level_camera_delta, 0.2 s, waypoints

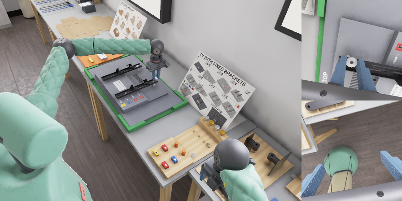R 210 730 334, 0 100 0, 54 0 -84, 110. L 33 890 1132, 0 100 -1, -84 0 -54, 21. Camera 1019, 0 69 72, 100 0 0

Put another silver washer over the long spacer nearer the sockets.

R500499500500500500500 L485510528501499500495
